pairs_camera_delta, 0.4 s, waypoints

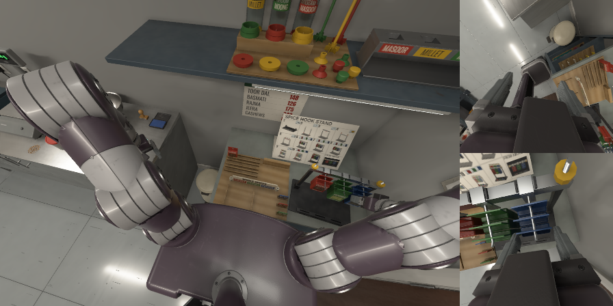R 582 212 737, 16 9 98, 95 27 -18, 70. L -336 33 679, -1 53 85, 81 -49 31, 94. Base. Camera 984, 0 -53 -85

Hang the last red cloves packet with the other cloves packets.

R: position x=-49 y=-19 z=-64 rotation rx=-1.4 ry=-0.5 rz=+1.6 grip=-3 | L: position x=-1 y=+1 z=-1 rotation rx=+0.0 ry=+0.1 rz=-0.1 | base forward=+0 left=+0 turn_left=+0.0
